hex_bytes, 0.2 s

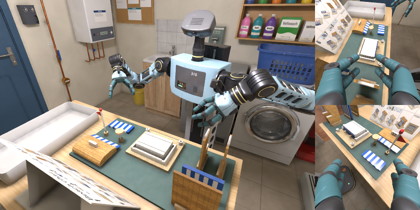R -203 425 865, 22 67 -71, -95 0 -30, 112, tips 19 -65 131, 19 65 131, -19 65 131, -19 -65 131. L 150 345 512, -71 67 21, 29 0 96, 35, tips 18 26 131, 19 -26 131, -19 -26 131, -19 26 131. Base. Camera 600, 0 50 87, 100 0 0

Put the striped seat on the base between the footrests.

80E8438978AF7987342E980086880280079B80180079B801800865801800800800800800800AE1800800800800800800800800800800800800800800800
